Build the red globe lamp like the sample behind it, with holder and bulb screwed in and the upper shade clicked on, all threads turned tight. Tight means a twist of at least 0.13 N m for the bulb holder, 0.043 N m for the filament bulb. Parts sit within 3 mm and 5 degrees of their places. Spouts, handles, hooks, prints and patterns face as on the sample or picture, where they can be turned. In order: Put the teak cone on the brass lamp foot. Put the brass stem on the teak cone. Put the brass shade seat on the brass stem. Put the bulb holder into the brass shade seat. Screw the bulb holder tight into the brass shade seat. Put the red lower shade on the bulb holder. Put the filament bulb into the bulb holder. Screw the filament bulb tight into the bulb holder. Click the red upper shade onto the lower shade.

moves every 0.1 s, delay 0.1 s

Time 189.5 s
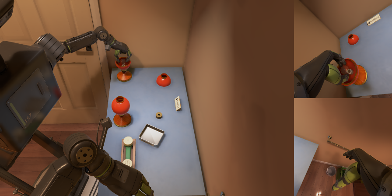C549 R487670306500600500596500472096t515488623i521606624m504606625r487607622l472604602e419652259 L462731525500600500404500471033t515477624i524429625m506428625r491460558l478460553e373689483

L501498499501451500500t500503500i500498500r500501504l501501503
L501498500501447499500r500500502l501501503
L501500500501446499500r499499504
L500501500501446500500l500500502
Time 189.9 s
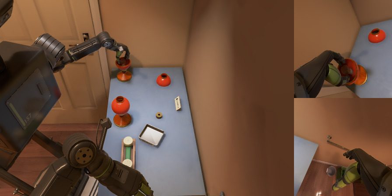C549 R487670306500600500596500472096t515488623i521606624m504606625r487607622l472604602e419652259 L462731525500600499445500416042t515482624i524425625m506425625r491461562l479461556e379700475

L500502500500449500500r500499503
L500503500500456500500r500500502l500500502
L499502499500470501500
L499500499
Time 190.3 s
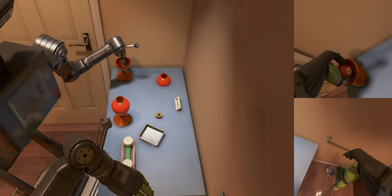C549 R487670306500600500596500472096t515488623i521606624m504606625r487607622l472604602e419652259 L462732525501600500516499401042t515482624i524425625m506425625r490460565l479461559e399708469

L499499499500498501500
L499499499500500500500
hold
Lt500499500i500501500
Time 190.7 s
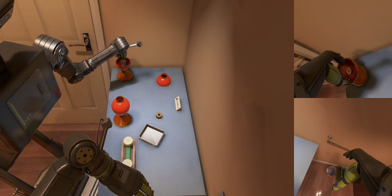C549 R487670306500600500596500472096t515488623i521606624m504606625r487607622l472604602e419652259 L462732525500600500527500404042t515482624i524425625m506425625r490460566l479461559e403709469

L499499500500504500500t500488500i500512500m500511500
L499499500500511500500
L498499499500523500500i500510500m500511500
L498499499499536500500t500496498i499499499m500500499
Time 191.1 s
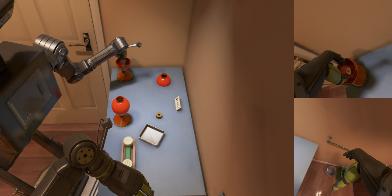C549 R488670306500600500596500472096t515488623i521606624m504606625r487607622l472604602e419652259 L463732525500600500520500402030t515476625i524432626m506431626r490460566l479461559e401709469

L498500499499545501500t501490497i499501499m500502498r500500497l500499498
L498501498500547500500t501484495i498504498m500505497l501500497
L498501499500547500500t501486496r500500497l501499497
L499501499499547500500t500485496i499508498m500508497r500500497l501499497
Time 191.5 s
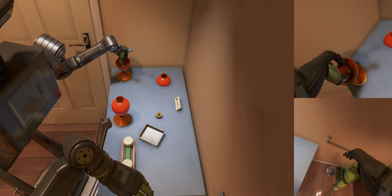C549 R487670306500600500596500472096t515488623i521606624m504606625r487607622l472604602e419652259 L462733525499600500460499408029t516475624i524431625m506430625r490460564l479461558e384704472

L499501499499547500500t500486497r500500497
L499501500499545500500l500500498
L499501500499542500500r500500497l500500498
L499501500499533500500
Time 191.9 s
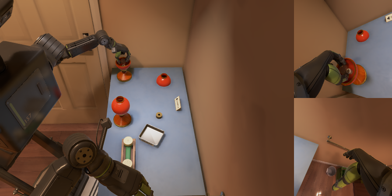C549 R487670306500600500596500472096t515488623i521606624m504606625r487607622l472604602e419652259 L462733525499600500411499455028t515475624i524432625m506430625r490460561l479460555e373691481

L499501500500517499500m499507498r500499497l500499498
hold
hold
L499498500499498500500t501488497i499505499m500506499l500499499e502506497
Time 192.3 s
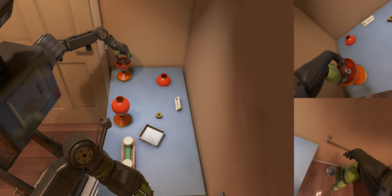C549 R487670306500600500596500472096t515488623i521606624m504606625r487607622l472604602e419652259 L462732525500600500401500484028t515475624i524432625m506431624r490459558l478459552e372686486

L499495500499496500500t500495499i500502500m500502500l500500499
L500494500500490500500t500501500i500499500m500499500l500500501
L500493499501481500500t500504500i500497500m500497499r500500501l500501501
L500495498501467500500t500506500i500495500m500494500
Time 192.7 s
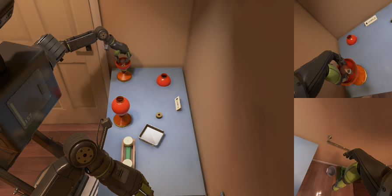C549 R487670306500600500596500472096t515488623i521606624m504606625r487607622l472604602e419652259 L462731525500600500403500476028t515475624i524432625m506431625r490459557l478459552e372688485

L500498499500455500500t500506500i500495500m500496500r500500502l500500501
L500499500500449500500i500496500l500500503
L501499500501446499500m500499500r500500502
L501500500501446499500r500500502l500500503
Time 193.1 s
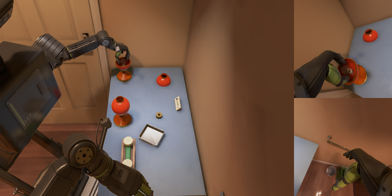C549 R487670306500600500596500472096t515488623i521606624m504606625r487607622l472604602e419652259 L462731525500600499434499425039t515481624i524427625m506426625r490459559l478459554e376697478

L500501500501446500500i500499500
L500502500501451501500r500500502l500500502
L500502499501460501500r500500502
L499502499500476500500
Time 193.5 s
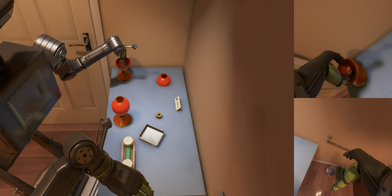C549 R487670306500600500596500472096t515488623i521606624m504606625r487607622l472604602e419652259 L462732525501600500505500400041t515481624i524425625m506425625r490459561l478460557e395707471

L499500499r500500502l501500501
Lr500500502
L499499500500500501500
L499499500r500500502l500501501
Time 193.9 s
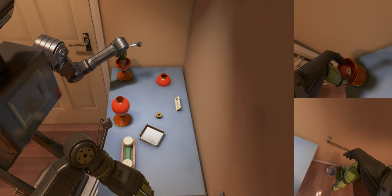C549 R487670306500600500596500472096t515488623i521606624m504606625r487607622l472604602e419652259 L462732525501600500526500404041t515481624i524425625m506425625r490459564l478460558e402709470

L499499499500501500500t500496500i500504500m501504500l500501502
L499499499500506500500t500489500i500512500m501511500
L499499499500514500500t500489500
L499499499499527500500t500498500i500501500m499500500l501500500
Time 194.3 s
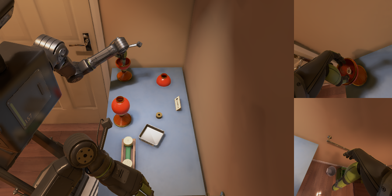C549 R488670306500600500596500472096t515488623i521606624m504606625r487607622l472604602e419652259 L462733525500600500523500403034t515478624i524429625m506429625r490459566l478461560e401708470

L499500499499539500500t501494498i499499499m499500499r500500499l501500498
L498501499499546500500t502488496i499502498m499504497r500500497
L498501499499547500500t501486496i499505498m500506498l501500497
L499500499500547500500t500486497i499507499m500507498r500500497
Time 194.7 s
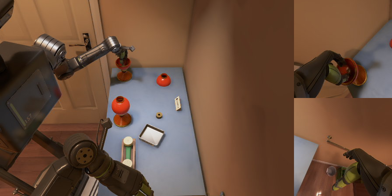C549 R487670306500600500596500472096t515488623i521606624m504606625r487607622l472604602e419652259 L462733525499600499471499404029t516475624i524431625m506430625r490459565l479461559e387705472

L499501499500546500500r500500497l500500497
L499501499499546500500i499507499
L499501500499544500500r499500497l500500498
L499502500499541500500r499500497l500499498
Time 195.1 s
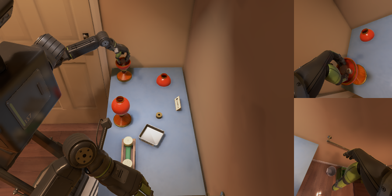C549 R487670306500600500596500472096t515488623i521606624m504606625r487607622l472604602e419652259 L462733525499600500417499445028t514474624i524431625m506430624r491460561l479461555e373693480

L499502500499527500500
L499501500499512500500r500499497l500499498
hold
L499502500500500500500
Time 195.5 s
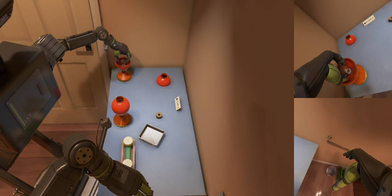C549 R487670306500600500596500472096t515488623i521606624m504606625r487607622l472604602e419652259 L462732525500600500401500483028t515474624i524432625m506431624r490459558l478460553e372685487

Lr500499499l500499498
L500501499t501488497l500499499e502506496
L500499499t500495499i500502500m500503500
L500496500500498500500t500501500i500499500m500499500r500501500l500501501
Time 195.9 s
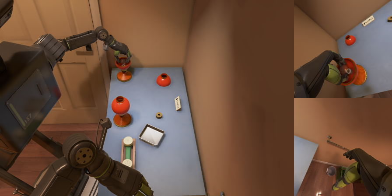C549 R487670306500600500596500472096t515488623i521606624m504606625r487607622l472604602e419652259 L462732525500600500401500483028t515474624i524432625m506431624r490458556l478459551e372686486

L500494500500491500500t500503500i500497500m500497500
L499494499500483500500t500504500i500495500m500495500
L500496498500471500500t500505500i500495500m500497500r500500501
L500497498500459500500t500504500m500498500r500500503l501501504
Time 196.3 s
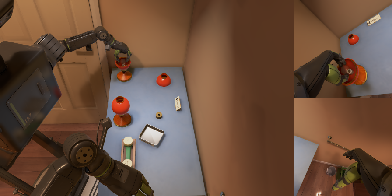C549 R487670306500600500596500472096t515488623i521606624m504606625r487607622l472604602e419652259 L462731525500600500404500471033t515477624i524429625m506428625r490459557l478459552e372687485

L500498499501450499500i500498500m500499500r500501503l501501503
L501499500501447499500t500502500r500501506
L501499500501446500500l500500502
L500501500501446500500r500500504
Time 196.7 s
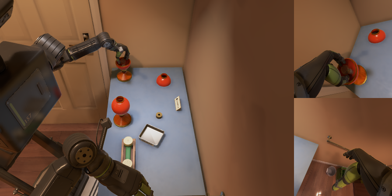C549 R487670306500600500596500472096t515488623i521606624m504606625r487607622l472604602e419652259 L462731525501600499445500416040t514481624i524425625m506426625r490460560l478461555e378699476

L500502500501450500500m501499500r500499503
L500503500500457500500r500500502l500500502
L500501500500471501500r500500502
L499500499500487501500
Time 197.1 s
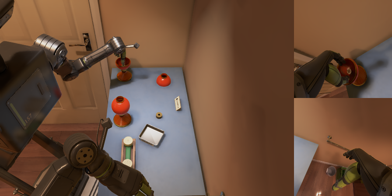C549 R487670306500600500596500472096t515488623i521606624m504606625r487607622l472604602e419652259 L462732525501600500515500401041t514481624i524425625m506425625r490460565l478460557e398707471

Ll501500501
Ll501500501
Lt501499500i500501500l501500501
L499499500500504500500t501489500i500512500m500511500
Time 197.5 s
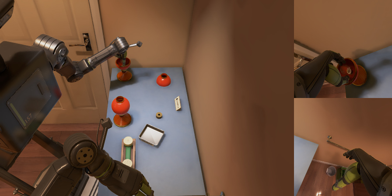C549 R487670306500600500596500472096t515488623i521606624m504606625r487607622l472604602e419652259 L462732525500600500527500404041t514481624i524425625m507425625r490460566l479461559e401708470

L500500500500511500500
L499500499500523500500t500490500i500505500m500511500
L499500498499536500500t500499499i499501499m500500499
L498501498499544501500t501493498i499504498m499502498r500499498l500500499
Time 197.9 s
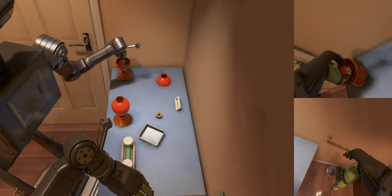C549 R488670306500600500596500472096t515488623i521606624m504606625r487607622l472604602e419652259 L462732525500600500509500400029t515476625i524433626m507432626r490460566l479461559e396707471

L498501498499547501500t501487496i499508498m499505497r500500497l500500497
L499501498499548500500t501486497m499507498
L499501498499547500500i499509498m500507498r500500497
L498502499499547500500r500500497l501499498
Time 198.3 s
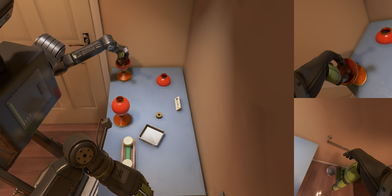C549 R487670306500600500596500472096t515488623i521606624m504606625r487607622l472604602e419652259 L462733525499600500445499417028t515474624i524432625m506431625r490460564l479460557e380700475

L498502499499546500500m500507498l501499498
L498502499499542500500t502487497r500500497l500499498
L498501499499532499500
L499501499499517499500i498508498r500500497l500500498
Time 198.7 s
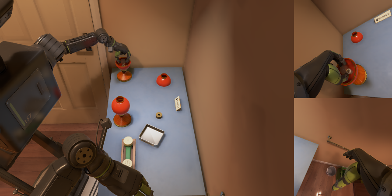C549 R487670306500600500596500472096t515488623i521606624m504606625r487607622l472604602e419652259 L462733525499600500405499469027t515474624i524433625m506431625r491460561l479460554e372686485

hold
L499501499r499499498l500499498
hold
L499500499500499500500t501492498i499505499m500504499l500500499e502506497
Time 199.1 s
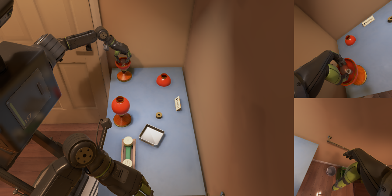C549 R487670306500600500596500472096t515488623i521606624m504606625r487607622l472604602e419652259 L462732525500600500401500483027t515474624i524433625m506431625r490460558l479459552e372684487

L499498499500498500500t500499500i500501500m500501500r501501501l500501501
L499496499500494500500t500502500i500498500m500498500r501501501
L499495499500487500500t500504500i500496500m500496500
L499495499500476500500t500506500i500493500m500494500r500500502l501500501
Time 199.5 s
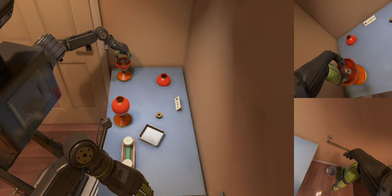C549 R487670306500600500596500472096t515488623i521606624m504606625r487607622l472604602e419652259 L462732525500600500402500479029t515476624i524432626m506430625r491460558l478459553e372686486

L500496499500463500500m500496500l501502503
L501498499501454500500r499499504
L501498499501449500500m500499500r499500504l500502503
L501499500501447499500r500501503l500500502
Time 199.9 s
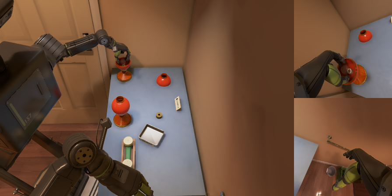C549 R487670306500600500596500472096t515488623i521606624m504606625r487607622l472604602e419652259 L462731525500600499424499435041t515481624i524425626m506425625r491460560l479461555e373693480

L501500500501446499500r500500502l500500502
L500502500501447500500r500500502
L500502500501453501500l500500502
L500502500500464501500r500500502
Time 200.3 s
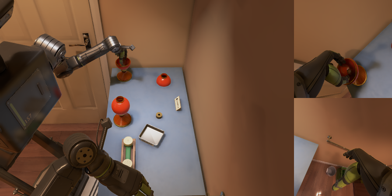C549 R487670306500600500596500472096t515488623i521606624m504606625r487607622l472604602e419652259 L462732525501600500494500400041t515481624i524425626m506425625r490460564l479462558e391705473

L500501499500481501500
L499500499l500499501
L498499499500500500500
hold
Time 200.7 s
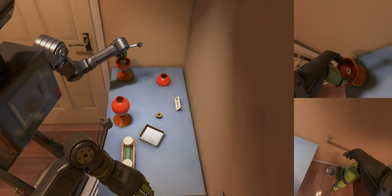C549 R488670306500600500596500472096t515488623i521606624m504606625r487607622l472604602e419652259 L462733525500600500527500404042t515481624i524425626m506425625r490460566l478461559e401708471

L499499500500502500500t500492501i500509500m500507501
L500498500500508500500t500489501i500513500m500511501
L500498499500518500500t500489500i500511500m501511500
L499499499499531500500t501496499i499502499m500501499
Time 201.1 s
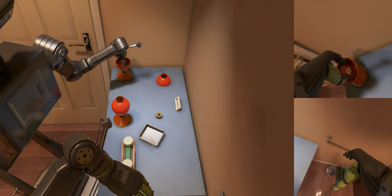C549 R487670306500600500596500472096t515488623i521606624m504606625r487607622l472604602e419652259 L462733525500600500522500402031t515476625i524431626m506430626r490460566l478461560e400708471

L498500498499542500500t502490497i499503498m500503497r500499498l501500498
L498501498499546500500t502484495i498506497m500506496r500500497
L498501498500547500500i499508498l501500497
L499501499500547500500t501485496i499510498m500509498r500500497
